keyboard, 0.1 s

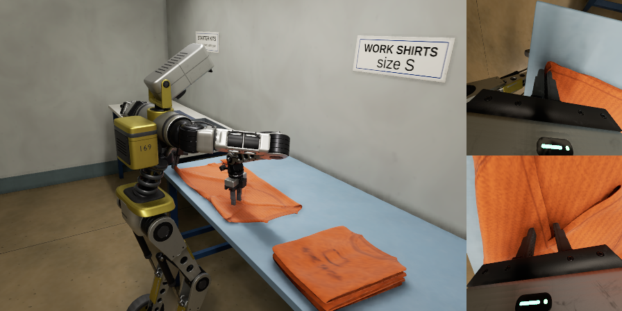R 28 706 1360, 4 100 5, 54 -6 84, 35. L -304 688 1705, -21 97 -12, 83 24 49, 3. Base. Camera 724, 1 34 94, 100 -2 0

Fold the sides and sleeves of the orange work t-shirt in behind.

R> s1 x3 L> x3
